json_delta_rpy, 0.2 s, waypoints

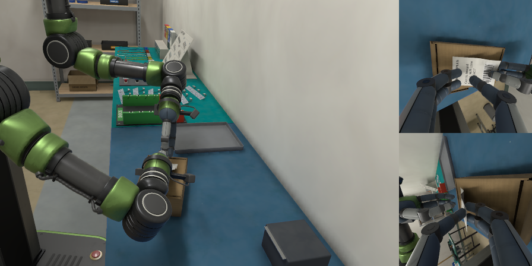R 441 -41 97, -4 87 -50, 2 -50 -87, 0, tips 0 -7 145, 12 7 146, -12 5 146. L 436 37 104, 1 -42 -91, 2 -91 42, 14, tips 0 16 145, 12 -15 147, -12 -15 147. Base. Camera 551 -701 543, -3 89 -45, 100 7 7

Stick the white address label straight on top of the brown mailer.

{"right": {"position": {"x": -0.5, "y": -0.3, "z": -3.7}, "rotation": {"roll": -0.2, "pitch": -0.1, "yaw": 0.1}, "thumb": {"thumb_x": 0.0, "thumb_y": 7.1, "thumb_z": -3.1}, "index": {"index_x": 0.0, "index_y": -5.5, "index_z": -2.4}, "middle": {"middle_x": 0.0, "middle_y": -6.1, "middle_z": -2.8}}, "left": {"position": {"x": 0.5, "y": -16.5, "z": -26.6}, "rotation": {"roll": -0.2, "pitch": -0.3, "yaw": 0.2}, "thumb": {"thumb_x": 0.0, "thumb_y": 0.5, "thumb_z": 0.3}, "index": {"index_x": 0.0, "index_y": 0.1, "index_z": 0.0}, "middle": {"middle_x": 0.0, "middle_y": 0.1, "middle_z": 0.0}}}
